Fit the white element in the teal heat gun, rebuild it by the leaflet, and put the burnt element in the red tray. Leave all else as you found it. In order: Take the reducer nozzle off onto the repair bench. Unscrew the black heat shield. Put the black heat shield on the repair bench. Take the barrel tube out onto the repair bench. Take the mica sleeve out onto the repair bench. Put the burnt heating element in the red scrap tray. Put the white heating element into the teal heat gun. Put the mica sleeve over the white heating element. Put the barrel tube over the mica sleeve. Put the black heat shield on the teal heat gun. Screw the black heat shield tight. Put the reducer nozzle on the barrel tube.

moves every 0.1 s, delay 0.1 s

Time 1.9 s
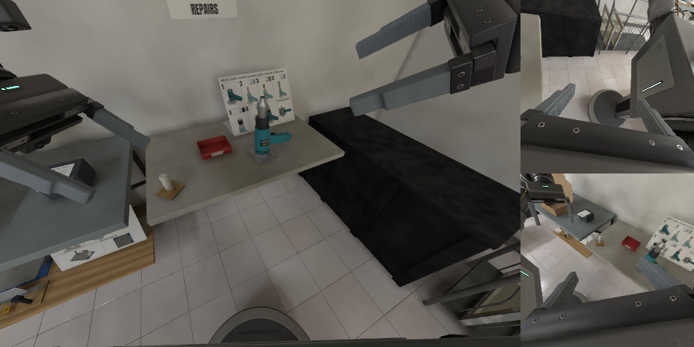C545 R532517311428555541531473591110e637509281 L455540295574567492501487401110e356536282

hold
R500498500 L500498500
R500494500e500494500 L500494500e500494500
R500488500e500488500 L500488500e500488500
R500482500e500482500 L500482499e500482500
R500478499e500479500 L500478499e500479500
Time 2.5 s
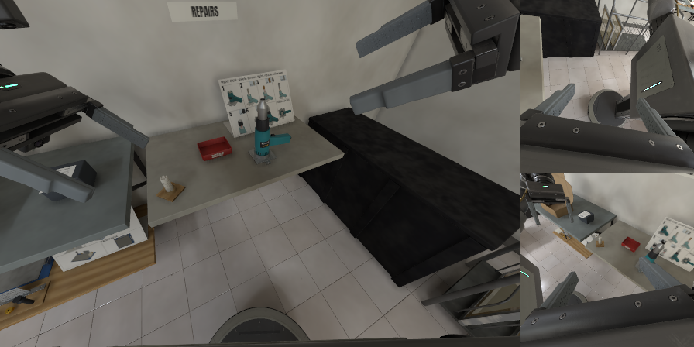C545 R532517311428555541531473591110e637509281 L455540295574567492501487401110e356536282

R500473499e499475500 L500473500e501475501
R500473500e499475500 L500473500e501474501
R500476500e500476500 L500476500e500476500
R500477500e500477500 L500477500e500477500
R500476500e500477500 L500477500e500477500
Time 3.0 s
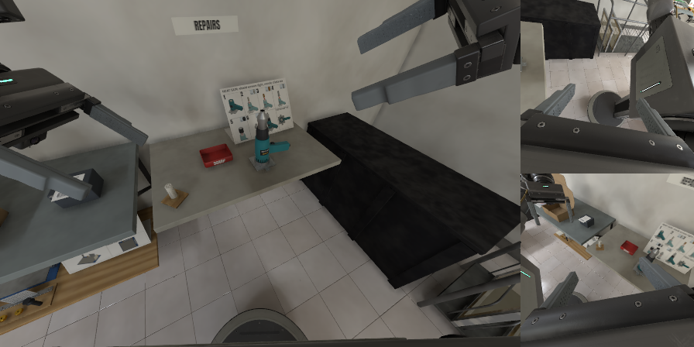C545 R532516311428555541531473591110e637508281 L455539295574567492501487401110e357535283

R500476500e500477500 L500476500e500477500
R500477500e500477500 L500477500e500477500
R500477500e500477500 L500477500e500477500
R500478500e500478500 L500478500e500478500
R500480500e500479500 L500479500e500479500
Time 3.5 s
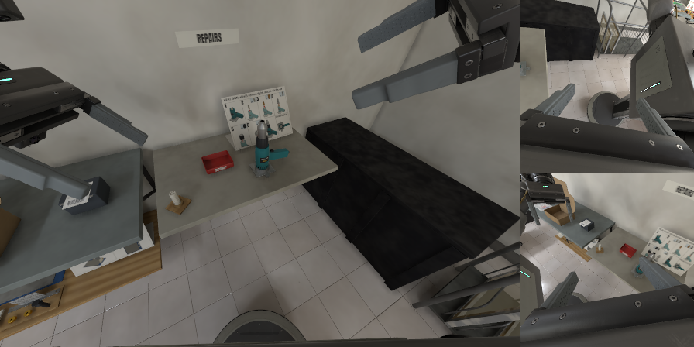C545 R532515311428555541531473591110e636508281 L455538295574567492501487401110e357535283

R500480499e501479500 L500480500e500479500
R500477500e500477500 L500477500e500477500
R500476500e500477500 L500477499e500477500
R500477500e500478500 L500477499e500477500
R500479499e500479500 L500479500e500479500
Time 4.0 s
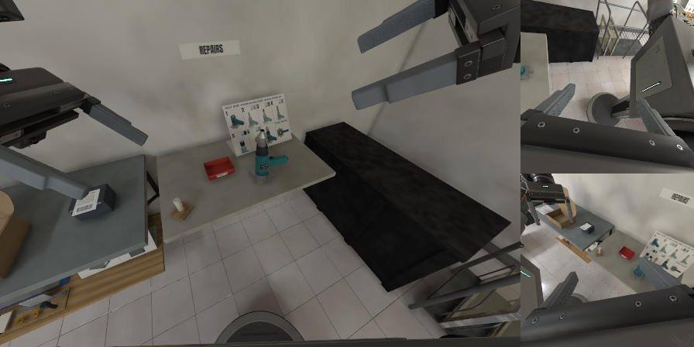C545 R532515311428555541531473591110e636509281 L455539295574567492501487401110e357537283

R500480500e501480500 L500480500e500479500
R500484500e502481500 L500484500e498482499
R500490500e502487500 L500490500e498487498
hold
L500499500
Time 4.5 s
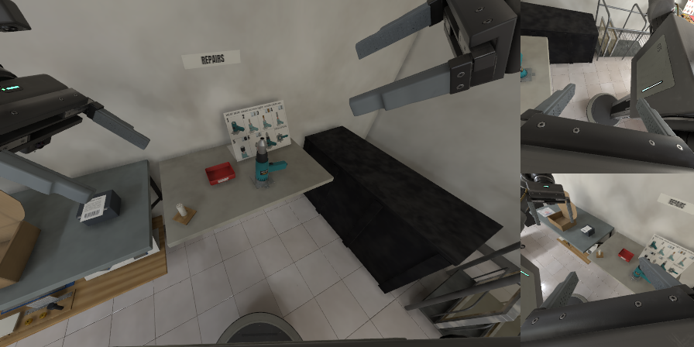C545 R532517311428555541531473591110e637509281 L455540295574567492501487401110e356537282

hold
hold
hold
hold
B504500505
B513500518
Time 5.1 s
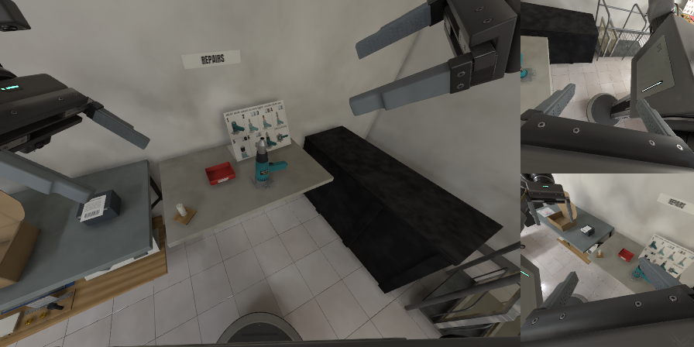C545 R532517311428555541531473591110e637509282 L455540295574567492501487401110e356536282

B526501535
L498501505 B537502551
B545502560
R496501506 B549503564
L498500500 B549503565
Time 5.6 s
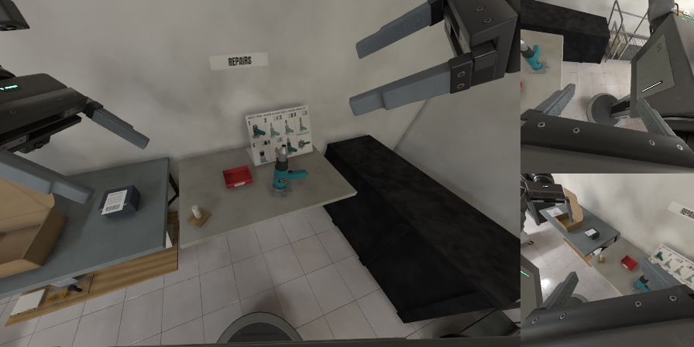C545 R532517311428555541531473591110e637509281 L455540295574567492501487401110e356536282

B543502558
B534502545
B524501533
B512500515
R503499495 L503499496
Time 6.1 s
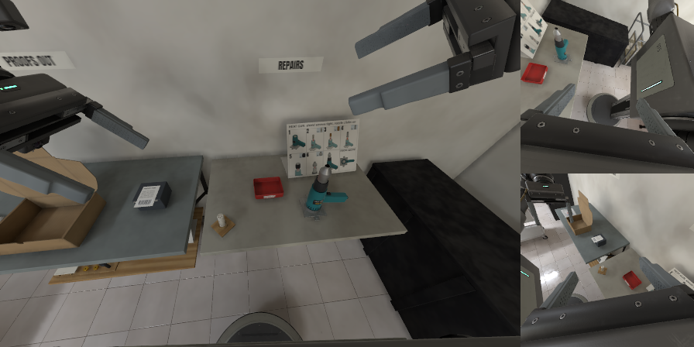C545 R531517311428556541531473591110e637509281 L455540294574567492501487401110e357536281

hold
hold
hold
L498500503
R499500502
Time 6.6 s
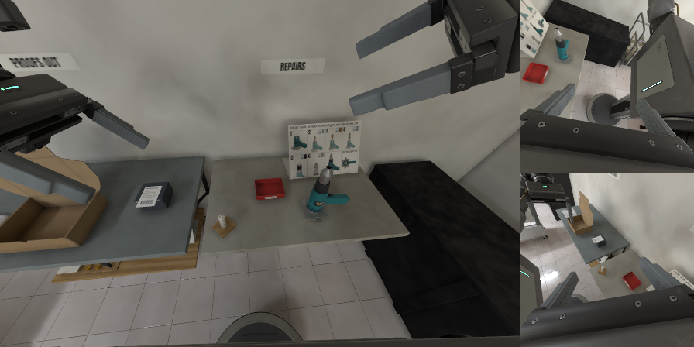C545 R532517311428555541531473591110e637509281 L455540295574567492501487401110e356536282

hold
hold
hold
hold
R501505505
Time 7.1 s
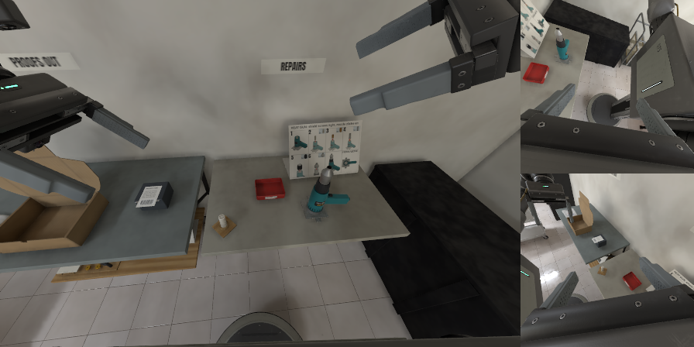C545 R532517311428555541531473591110e637509282 L455540295574567492501487401110e356536282

R504510510499501500500
R509520518498504500500
R513529524497507500460
R514537529495511499460
R514541532493515499460
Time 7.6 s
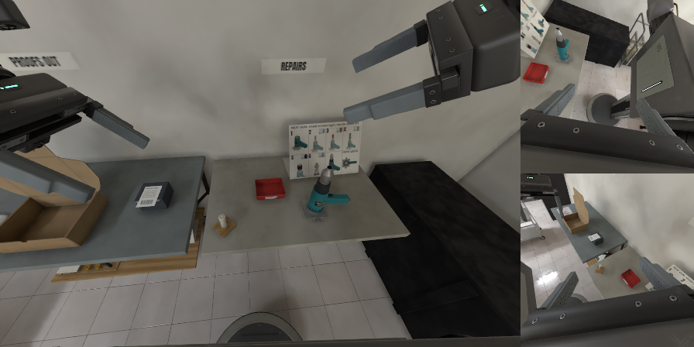C545 R536526319431557544537476590110e639516284 L455540295574567492501487401110e356536282

R514542532492517499500
R514542530492517499468
R515542531492517498500e495507512
R516541531492517498500
R517540532492518498500
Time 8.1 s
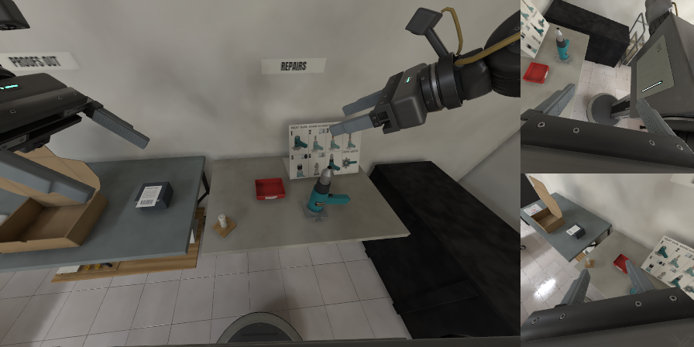C545 R543548335446565553561487578063e638521290 L455540295574567492501487401110e356536282

R517540532493518499500
R517539532493517499500e493505511
R519538532492518499500e492503510
R520537532492518499500e489504513
R520537532492518498500e489503514
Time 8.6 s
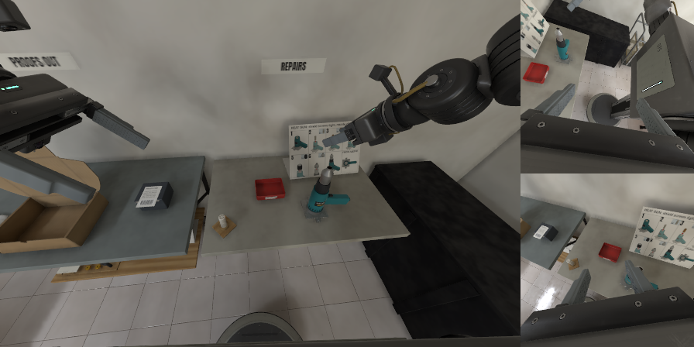C545 R552568352465574557582495557063e634525297 L455540295574567492501487401110e356536282

R521538533492517498500e488503514
R520538532493517499500e488508515
R520540530493517499500
R519541527493516499500
R516542522494513499500
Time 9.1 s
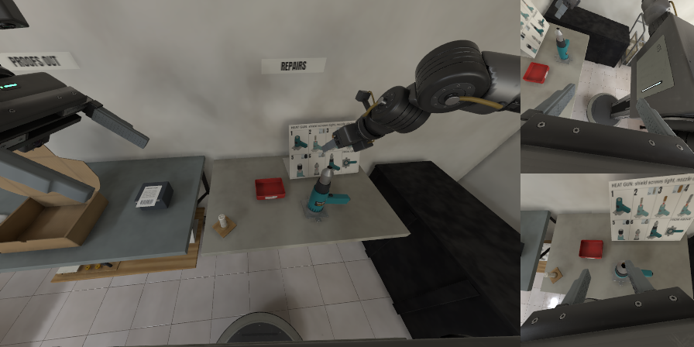C545 R562588367483582554595499531063e628530305 L455540295574567492501487401110e356536282

R511541516497509499500
R506532509
R502520503500501500500
R500510500
R499505499
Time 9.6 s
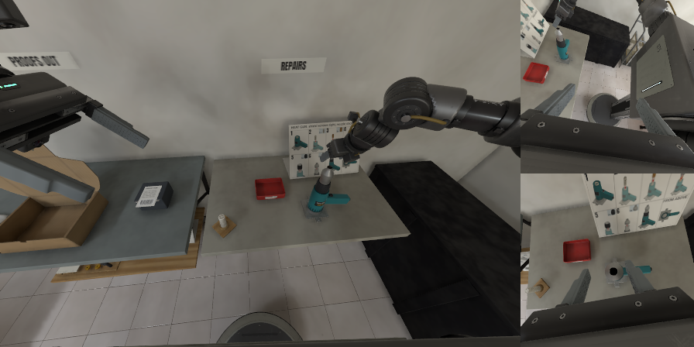C545 R566604373489585551598500521063e626537308 L455540295574567492501487401110e356536282

R499502500
hold
R500501500
hold
hold
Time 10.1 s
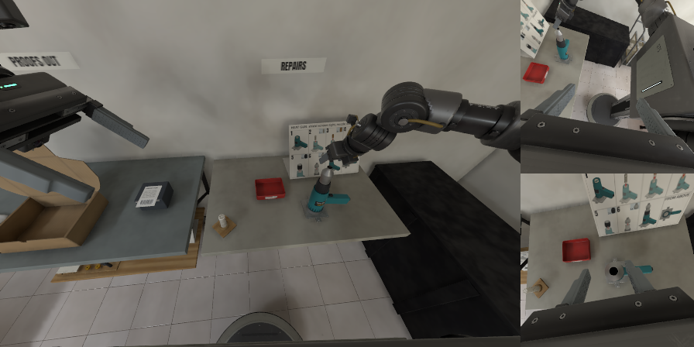C545 R566605373489585551598500521063e626538308 L455540295574567492501487401110e356536282

hold
R501505500
R502512501
R503523502
R504530503e502515501
R504533502
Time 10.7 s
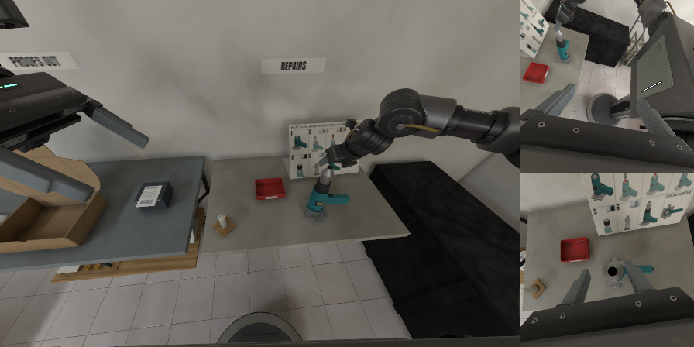C545 R567612373489585551598500521063e627543309 L455540295574567492501487401110e356536282

R504529502
R502522501
R501514500
hold
R500502500
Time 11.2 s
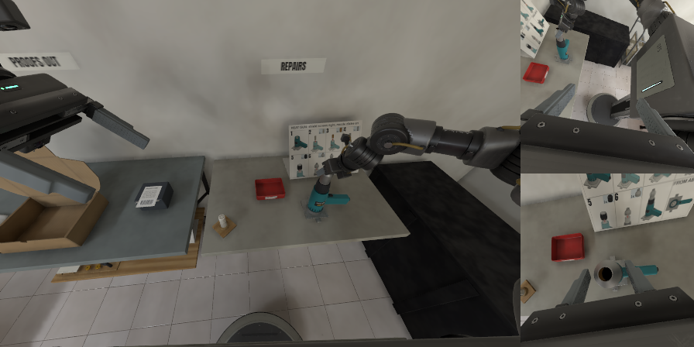C545 R568624374489585551598500521063e627549309 L455540295574567492501487401110e356536282

hold
R500500500500500500460
R500499500500500500460
R500499500500500500460
R500500500500500500460
R500500500500500500490
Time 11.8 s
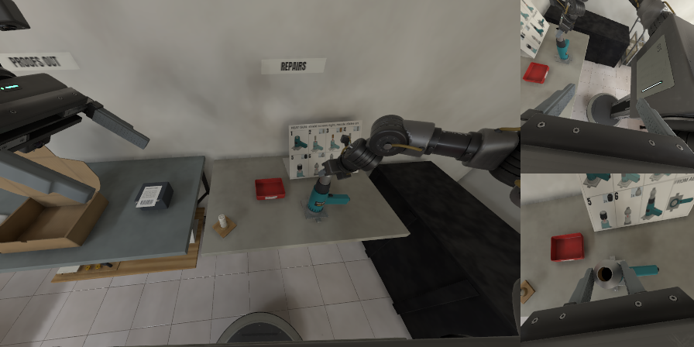C545 R568624374489585551598500521046e627549309 L455540295574567492501487401110e356536282

R500500500500500500490
R500497500500500500490
R500492500
R501483500
R501474500
R509474499501501500500
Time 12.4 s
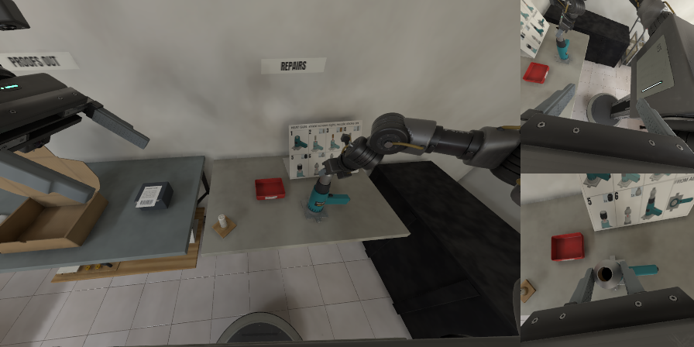C545 R568620374489585551598500521045e627546308 L455540295574567492501487401110e356536282

R521484497
R535498497500502500500
R546511498500503501500
R553522498500504500500e527512472
R552528498500504500500
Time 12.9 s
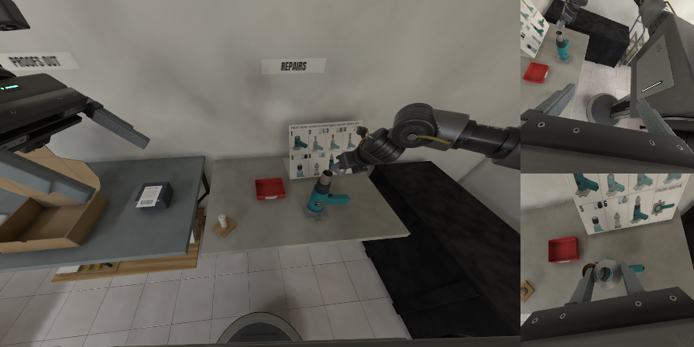C545 R583618373490585552598500518045e638547298 L455540295574567492501487401110e356536282

R549534498500504500500
R545537499500505500500
R544540500501505500500
R542542501501504500500
R540544501501504500500
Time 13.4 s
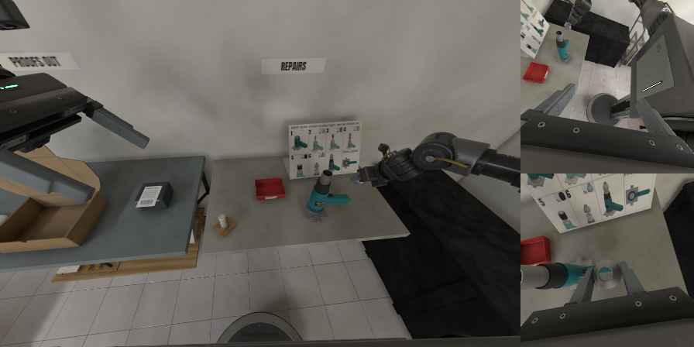C545 R605634373494585552599500511045e645555290 L455540295574567492501487401110e356536282

R537546501500505500500
R534547501500505500500e498519500
R531549501500505500500e495519504
R528551502501504499500e493524504
R524552502501503499500e489529508
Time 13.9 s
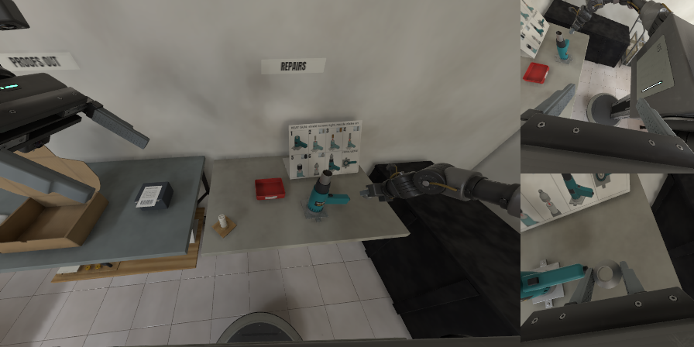C545 R625660374499585552600500502045e644568288 L455540295574567492501487401110e356536282

R517549501501502500500
R509541501
R502530500500501500500
R498519500
R499509500
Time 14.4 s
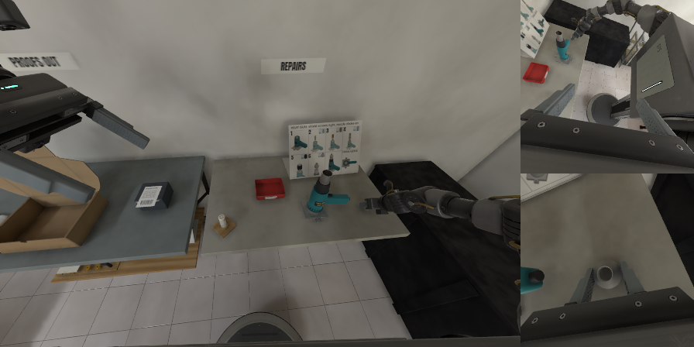C545 R632681374500585553600500499045e639580291 L455540295574567492501487401110e356536282

R499504500
hold
hold
hold
R500501500500500500512
hold
